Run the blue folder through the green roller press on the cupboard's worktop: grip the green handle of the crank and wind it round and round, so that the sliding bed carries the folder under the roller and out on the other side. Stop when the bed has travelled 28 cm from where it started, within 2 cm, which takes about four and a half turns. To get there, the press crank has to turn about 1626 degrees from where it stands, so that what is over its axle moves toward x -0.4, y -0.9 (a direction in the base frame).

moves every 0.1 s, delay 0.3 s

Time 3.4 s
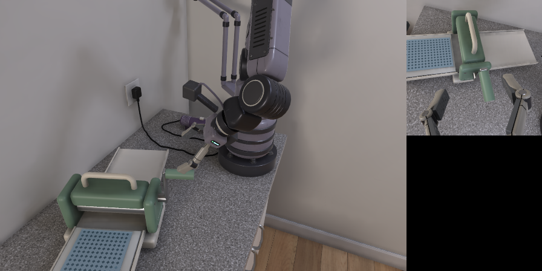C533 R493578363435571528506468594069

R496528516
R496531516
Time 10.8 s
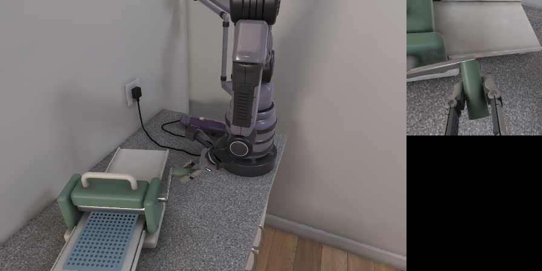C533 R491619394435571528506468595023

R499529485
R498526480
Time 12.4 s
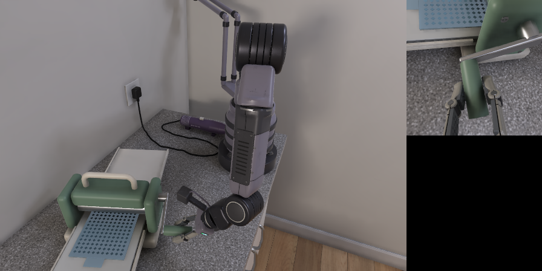C533 R489630356435571527505468595023

R501468511
R501470515
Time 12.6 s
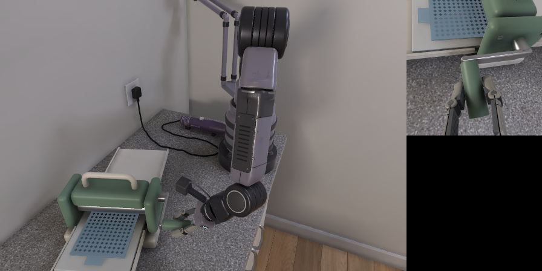C533 R489622355435571528506468595023

R502474521
R502478528
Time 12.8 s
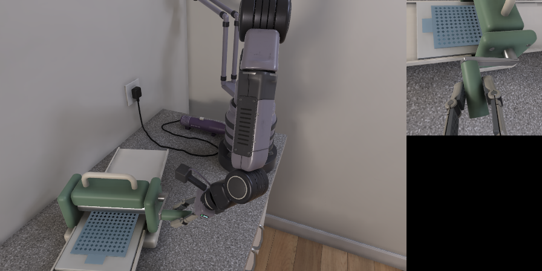C533 R489615357435571528506468595023

R502484535
R503490538
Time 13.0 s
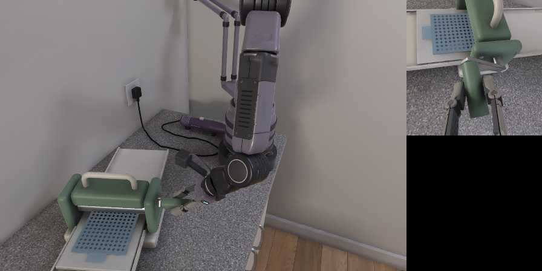C533 R489610359435571528506468595023

R503499537
R502507535
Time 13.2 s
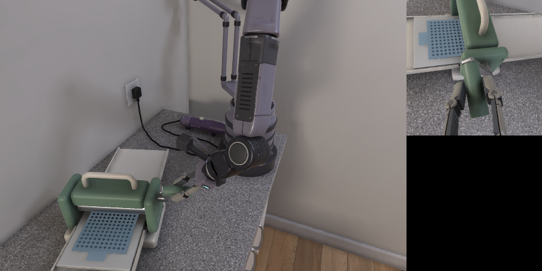C533 R489605364435571527505468595023

R502515532
R502522529
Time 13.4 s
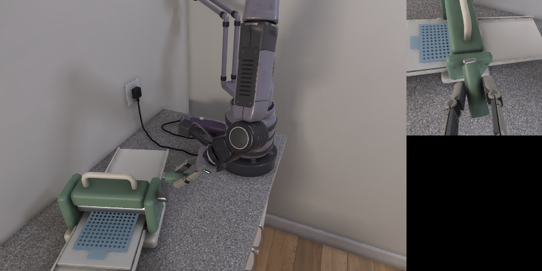C533 R490601373435571527505469595023

R501528526
R501533522
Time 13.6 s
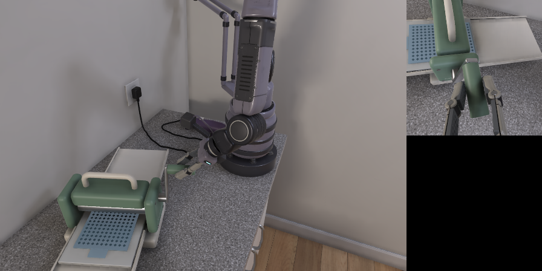C533 R490602380435571527505469595023

R501535515
R501536510
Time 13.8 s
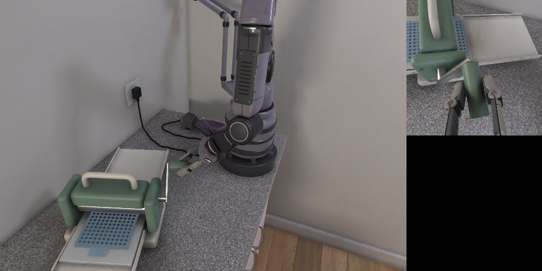C533 R491607387435570528506468595023

R500537504
R500536499
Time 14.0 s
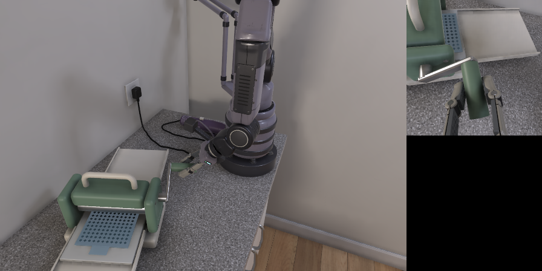C533 R491613392435570528506468595023

R499534494
R499532490
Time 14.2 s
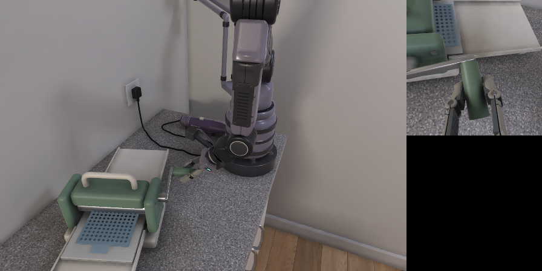C533 R491621394435571528506468595023

R499529484
R498526479
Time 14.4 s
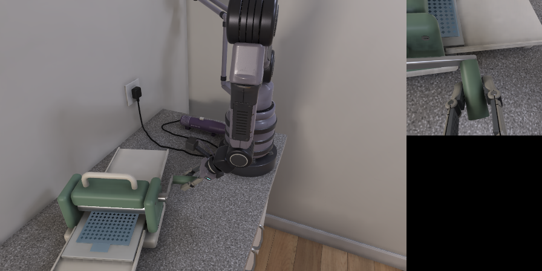C533 R491628394435571528506468594022

R498520471
R497513464
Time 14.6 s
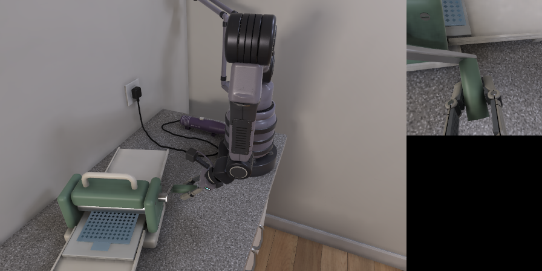C533 R491635392435571528506468595022

R497506461
R498500462
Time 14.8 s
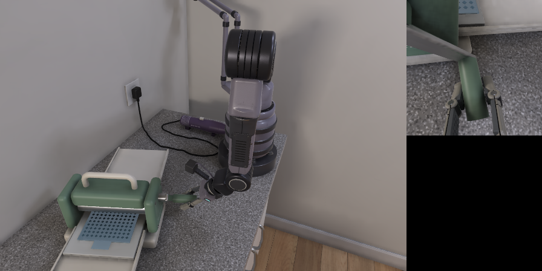C533 R491641388435571528506468595022

R498493465
R498487469
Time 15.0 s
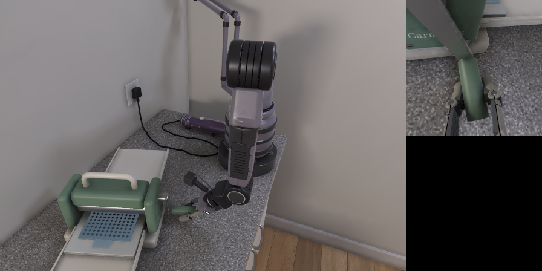C533 R490644383435571528506468594022

R498479472
R499473475
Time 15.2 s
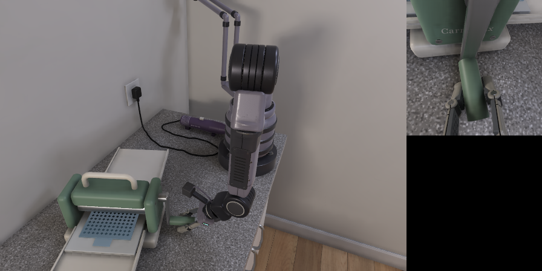C533 R490644373435571528506468595022

R499468479
R499465484
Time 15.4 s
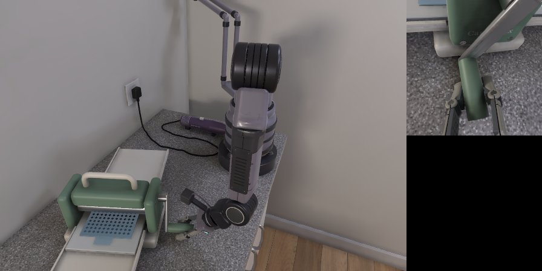C533 R489642366435571528506468595022

R500463490
R500464496
